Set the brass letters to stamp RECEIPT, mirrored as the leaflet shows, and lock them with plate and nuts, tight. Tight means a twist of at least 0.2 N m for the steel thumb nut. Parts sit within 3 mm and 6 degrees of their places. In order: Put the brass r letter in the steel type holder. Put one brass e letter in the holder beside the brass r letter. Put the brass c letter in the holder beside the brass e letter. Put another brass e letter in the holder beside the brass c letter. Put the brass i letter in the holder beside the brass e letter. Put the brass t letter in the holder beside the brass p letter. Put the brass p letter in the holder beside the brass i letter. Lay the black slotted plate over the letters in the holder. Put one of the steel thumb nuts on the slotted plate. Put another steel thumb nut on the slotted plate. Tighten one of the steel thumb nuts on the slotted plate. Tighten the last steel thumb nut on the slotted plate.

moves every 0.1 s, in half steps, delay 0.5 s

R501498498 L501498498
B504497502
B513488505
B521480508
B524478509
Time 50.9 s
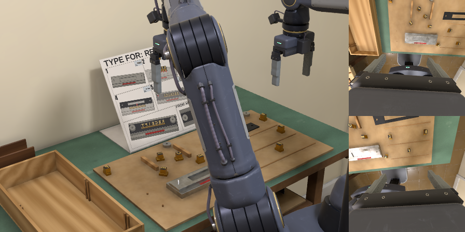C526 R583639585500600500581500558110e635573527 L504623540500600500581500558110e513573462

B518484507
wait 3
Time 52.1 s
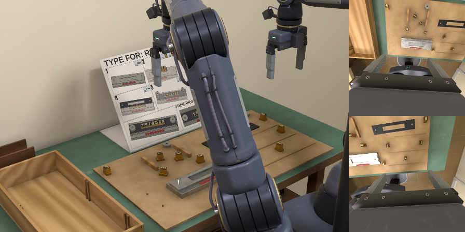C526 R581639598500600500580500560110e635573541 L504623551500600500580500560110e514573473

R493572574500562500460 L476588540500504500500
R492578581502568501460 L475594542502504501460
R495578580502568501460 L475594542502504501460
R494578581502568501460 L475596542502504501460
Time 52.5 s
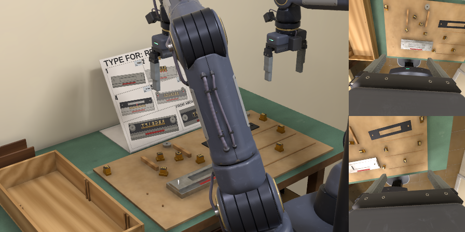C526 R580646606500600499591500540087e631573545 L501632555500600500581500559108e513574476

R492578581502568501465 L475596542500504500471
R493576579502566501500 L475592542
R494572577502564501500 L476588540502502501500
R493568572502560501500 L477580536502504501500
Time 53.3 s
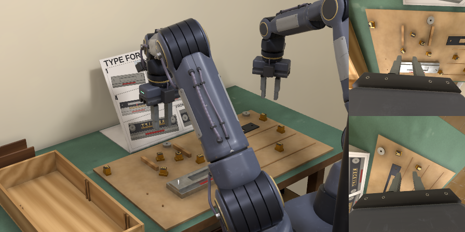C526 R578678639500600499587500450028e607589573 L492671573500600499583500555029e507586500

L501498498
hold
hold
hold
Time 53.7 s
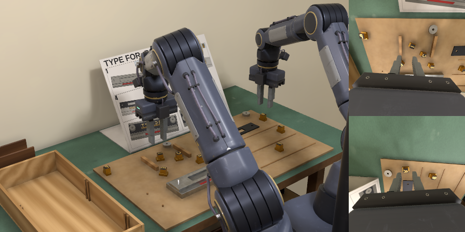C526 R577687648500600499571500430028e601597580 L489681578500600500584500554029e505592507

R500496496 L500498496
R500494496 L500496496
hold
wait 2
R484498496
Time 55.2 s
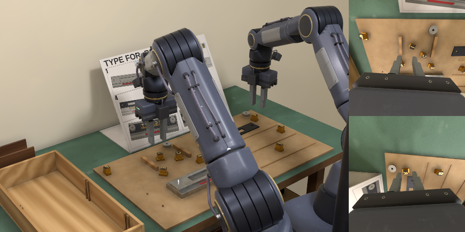C526 R569687647500600499574500432028e597598580 L489681577500600500584500554029e505592506

R501540498
R501536498
R501522498
R501508496500498500479
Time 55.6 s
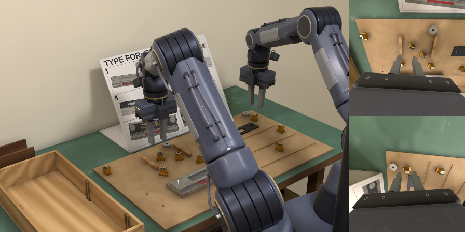C526 R569688647500600500574500432028e597599580 L489681577500600500584500554029e505592506

hold
hold
hold
hold
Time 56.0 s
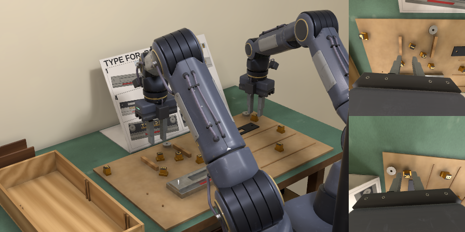C526 R569696647500600499574500432028e596602582 L489681577500600500584500554029e505592506

hold
hold
hold
R501494498
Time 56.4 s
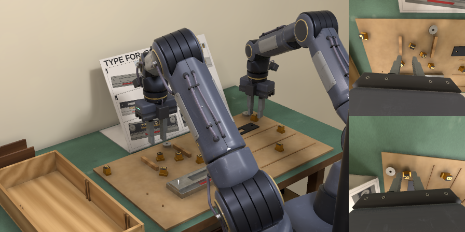C526 R569696647500600499574500433019e596602582 L489681577500600500584500554029e505592506

R501476498
R498454495502498501500
R490436477500480500500
R481434454501456498500
R467458420500426500500
R453484394500398500500
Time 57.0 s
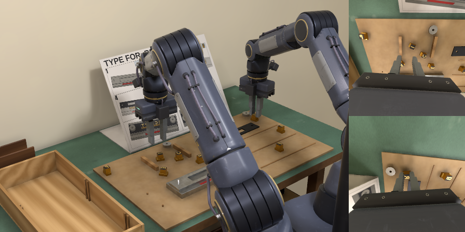C526 R569694647500600499574500433015e597601582 L489681577500600500584500554029e505592506

R451498382500386500500
R448502379500384500500
R449502382498384499500
R448500379498382499500
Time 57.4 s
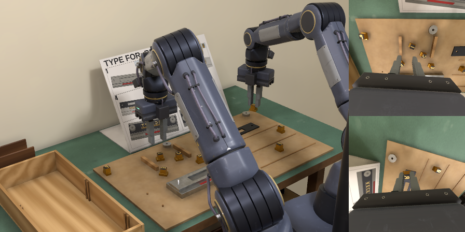C526 R565683638500600500592500460015e600592575 L489681577500600500584500554029e505592506

R451500384500386500500
R449500382500384500500
R449502384500386500500
R449502382500386500500
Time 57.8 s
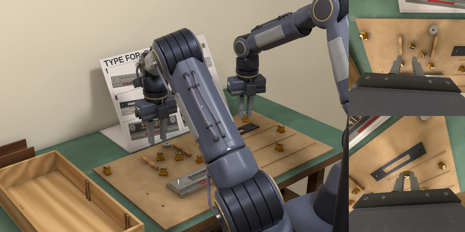C526 R553683613500600500590500544015e603585567 L489681577500600500584500554029e505592506

R452502385498388499500
R455500390498394499500
R464500415500418500500
R476500441500442500500
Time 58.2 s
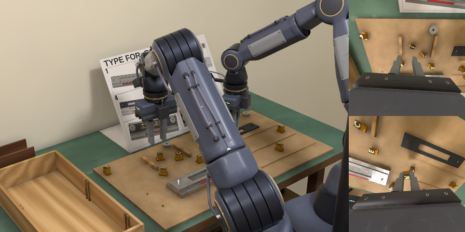C526 R542684588500600500524500597015e603582563 L489681577500600500584500554029e505592506

R488500470499470502500
R497498490
hold
hold
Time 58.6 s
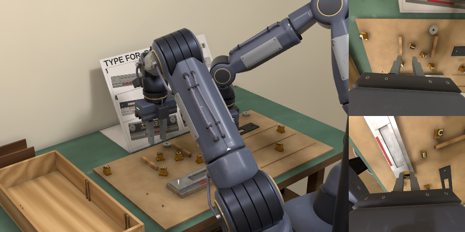C526 R532684566501600500451500587015e598583562 L489681577500600500584500554029e505592506

hold
hold
R502500501
hold
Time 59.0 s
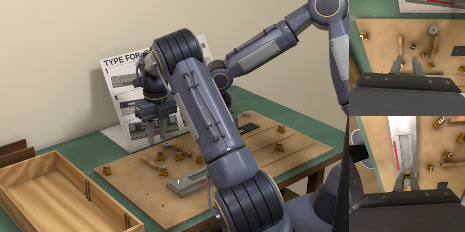C526 R530684562500600500440500580015e597583561 L489681577500600500584500554029e505592506

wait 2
R503514499
R504528500
R504528500
R503522499500500500500
R501518498
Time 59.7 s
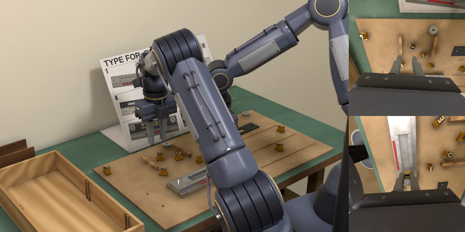C526 R531684562500600500440500580015e597583562 L489681577500600500584500554029e505592506

R503516499
R504508501
R506502502
hold
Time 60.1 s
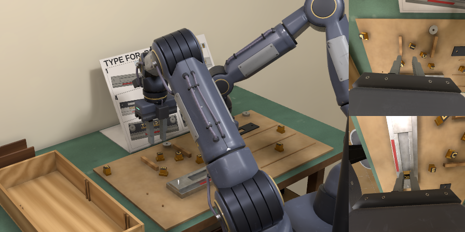C526 R531689563500600500440500580015e594585563 L489681577500600500584500554029e505592506

hold
hold
R504502500501500498511
hold
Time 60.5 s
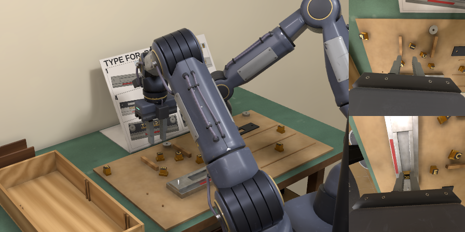C526 R531692563500600500440500580015e594585564 L489681577500600500584500554029e505592506

R503502499
hold
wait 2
R501490498
R501474498
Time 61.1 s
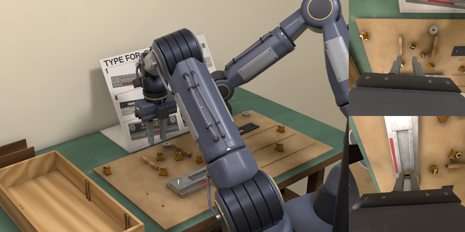C526 R532692563500600500440500580024e593585564 L489681577500600500584500554029e505592506

R517462500499504502503 L511500498
R547458505500512500500 L528504500
R575466510500518500500 L552508503
R596478512500522500500 L579516507
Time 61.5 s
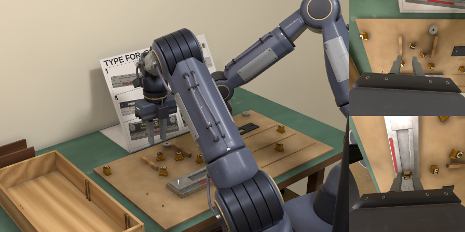C526 R532692563501600500440500580026e594585563 L489681577500600500584500554029e505592506

R604490513500524500500 L595518509
R606492513500526500500 L598518508
R602492514500526500500 L585516507500502500500
R598492512499524497500 L565512504
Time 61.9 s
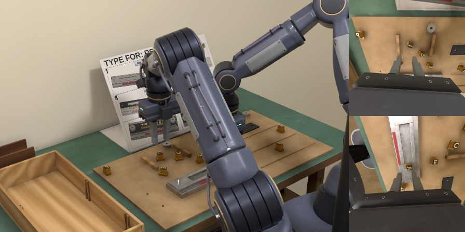C526 R541684564500600500446500584029e605580560 L494682578500600500584500554029e507591507

R583494508499520497500 L538506502
R560494506501516498500 L515500499
R533496502
R513498501500504500500
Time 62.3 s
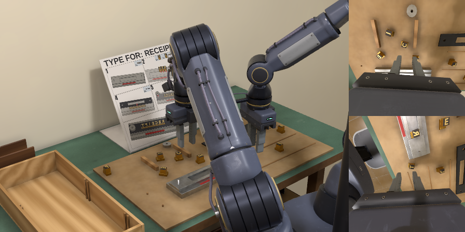C526 R563682567499600500463499593029e623575552 L514686580499600500585501553029e515590510

hold
hold
hold
hold
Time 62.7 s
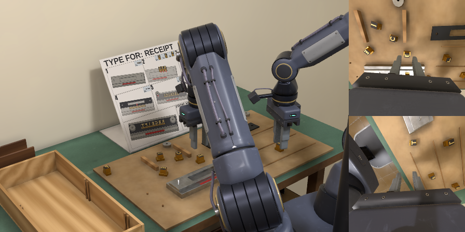C526 R576681569500600500474500597029e633573545 L519687580499600500585501553029e517590511

hold
R500498496
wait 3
L501518498
L501536498
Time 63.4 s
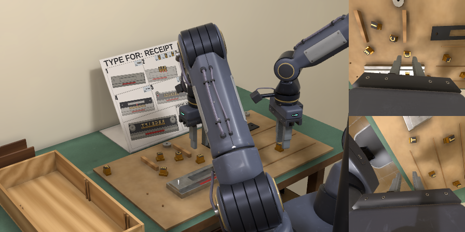C526 R577681569500600500475500597029e633573545 L519687580500600500585500553029e517590511

L501540498
L501534498
L501522498
L499508497500498500479
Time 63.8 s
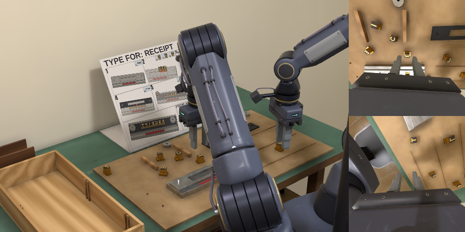C526 R577681569500600500475500597029e633573545 L519689580500600500585500553029e517591512

hold
L501500498
hold
L501498498
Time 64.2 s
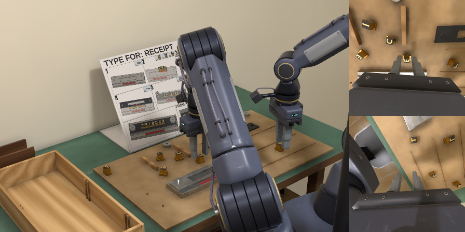C526 R577681569500600500475500597029e633573545 L519696580500600500585501553029e517594515

hold
L501494498
L501476498
L501456496502498501500
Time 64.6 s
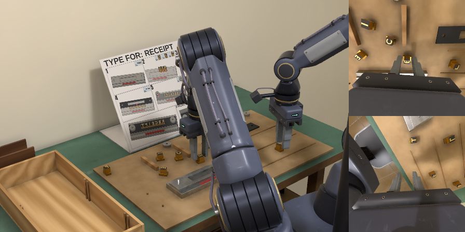C526 R577681569500600500475500597029e633573545 L519697580500600500584501554016e517594515

L505438487500480500500
L507434477500454500500
L514456465500422500500
L520486454500396500500
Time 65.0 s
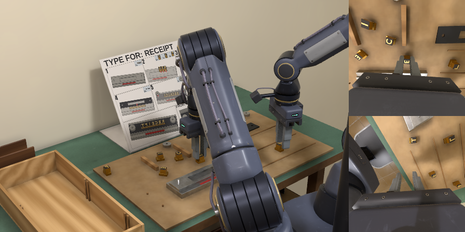C526 R577681569500600500475500597029e633573545 L519695580500600500584501553015e517593515

L521504450500388500500
L522504449500384500500
L520502450500388500500
L519502452500394500500
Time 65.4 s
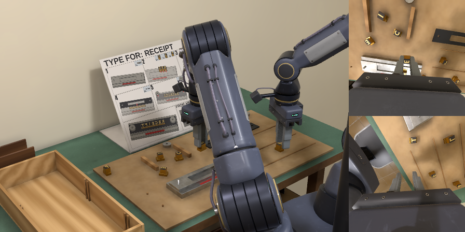C526 R577681569500600500475500597029e633573545 L522683575500600500554500584015e521586507

L514502463500416500500
L510502474500442500500
L506500485500468500500
hold
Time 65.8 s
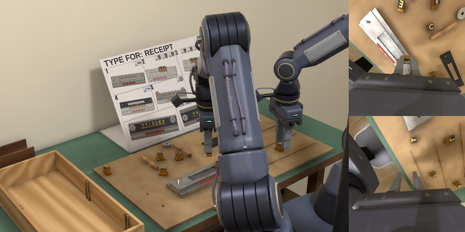C526 R577681569500600500475500597029e633573545 L525684565500600500483500598015e531580501

hold
hold
L500514500
L501526503
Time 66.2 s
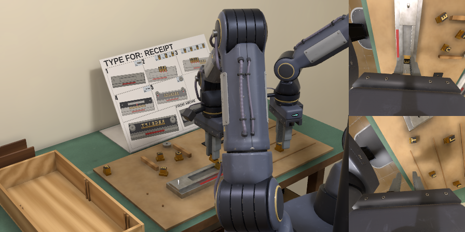C526 R577681569500600500475500597029e633573545 L528685560500600500440500580015e536578498

L500528500
L501522498
L501518498
L503514499
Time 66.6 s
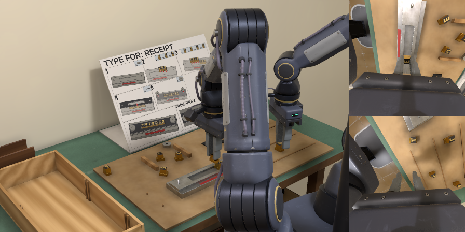C526 R577681569500600500475500597029e633573545 L528686560500600500440500580015e537578499

L503508499
L504502501
hold
hold
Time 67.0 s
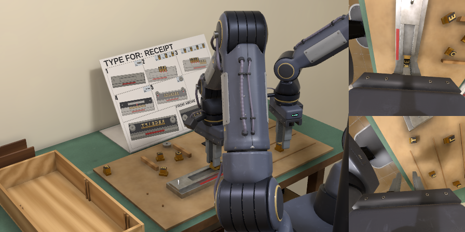C526 R577681569500600500475500597029e633573545 L528691560500600500440500580015e537580502

L503500499500500500511
hold
hold
hold
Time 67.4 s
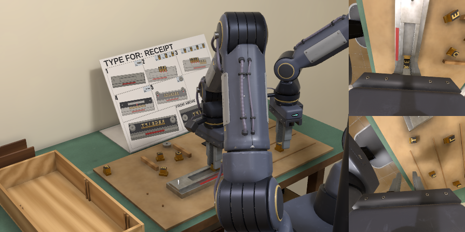C526 R577681569500600500475500597029e633573545 L528693561500600500440500580015e537581503

hold
L499498497
L499494497
L499476497
L496460500500508500500
L478462517500544500503
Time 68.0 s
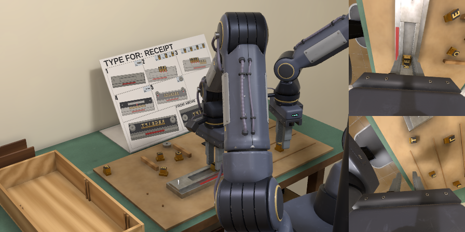C526 R577681569500600500475500597029e633573545 L529693561500600499440500580026e537581504

L461476534500584500500
L448492544500606500500
L445502547500614500500
L445504547501618498500
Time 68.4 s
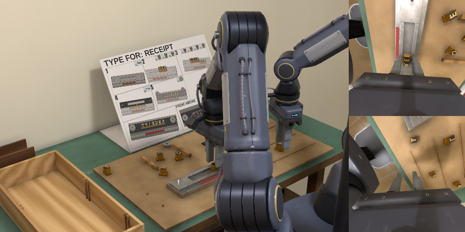C526 R577681569500600500475500597029e633573545 L528688561500600500442500581026e537580501

L448504546501616498500
L448504546500614500500
L450506545502608501500
L461504534502582501500
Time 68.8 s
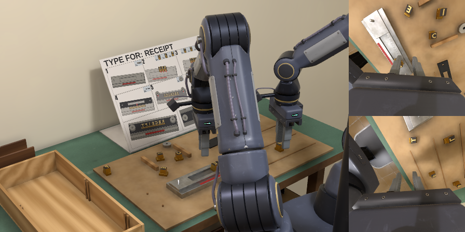C526 R577681569500600500475500597029e633573545 L517686572500600500522501598029e525584505

L475502520500556500500
L487500510500530500500
hold
L501498498
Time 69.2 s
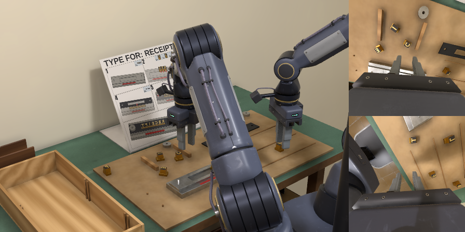C526 R577681569500600500475500597029e633573545 L506687582500600500586500551029e512592511

hold
L501502498
L501516498
L501532498500498500500
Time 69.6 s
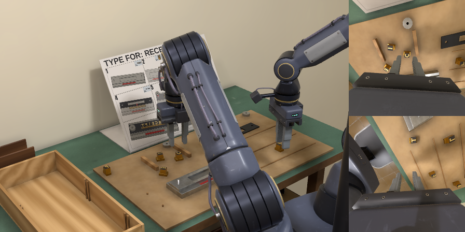C526 R577681569500600500475500597029e633573545 L503687584500600499594500534029e509596513

L501538498
L501536498502498501500
L501522498
L501508498500500500479
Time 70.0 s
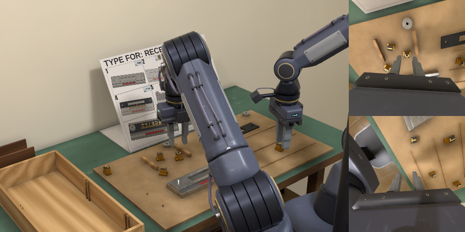C526 R577681569500600500475500597029e633573545 L504689584500600500594500534029e509596514

hold
hold
hold
hold
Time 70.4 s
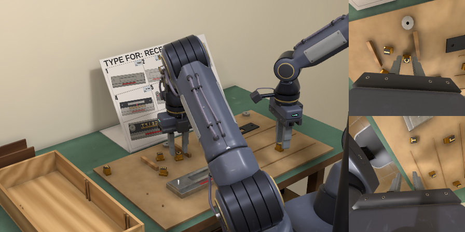C526 R577681569500600500475500597029e633573545 L504696584500600500594500535029e509598516

hold
L499496497
L499480497
L501460496500496500500
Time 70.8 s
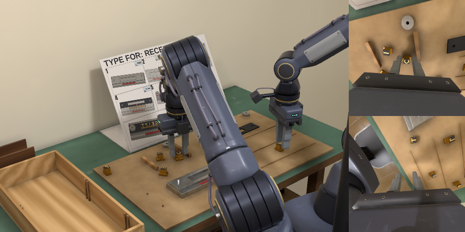C526 R577681569500600500475500597029e633573545 L504696585500600500594500535017e509599516

L508440490500484500500
L514430482500468500500
L526454465500438500500
L536482452500408500500
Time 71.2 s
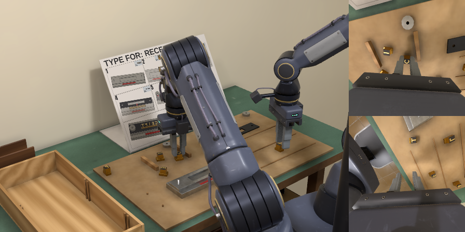C526 R577681569500600500475500597029e633573545 L504694584500600500593500536015e509598516

L541500445500396500500
L543502446500394500500
L543502446500394500500
L543502444500394500500
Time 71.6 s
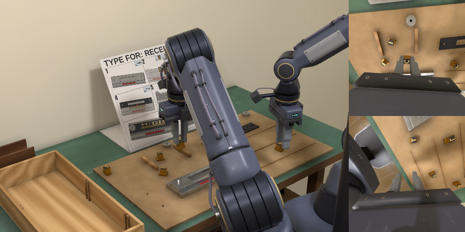C526 R577681569500600500475500597029e633573545 L507683581500600500581500559015e513591510

L540502447498398499500
L539502451498402499500
L530502460500424500500
L520500471500448500500
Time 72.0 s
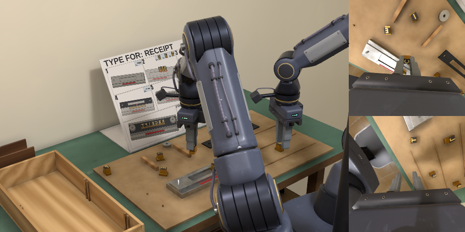C526 R577681569500600500475500597029e633573545 L517684568500600500506500600015e523583503

L510498487500474500500
hold
hold
hold
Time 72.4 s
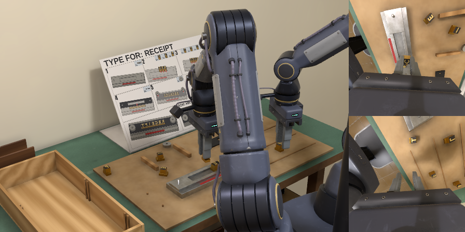C526 R577681569500600500475500597029e633573545 L524685558500600500446500584015e533578498

L501514498
L501526498
L501528498
L501522498
L501518498
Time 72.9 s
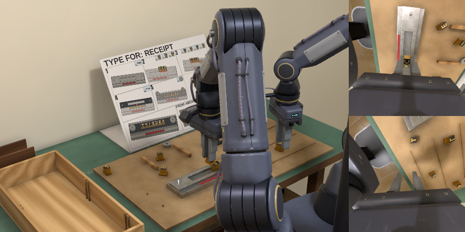C526 R577681569500600500475500597029e633573545 L525685558500600500440500580015e534577497

L501514498
L503508499
L504502501
hold
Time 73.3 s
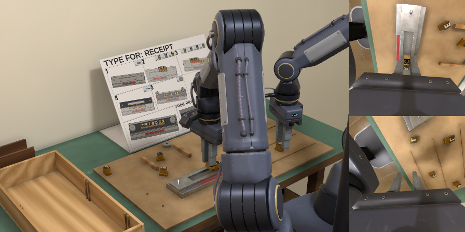C526 R577681569500600500475500597029e633573545 L525690558500600500440500580015e534579500

L503500499
hold
hold
L501500498500500500511
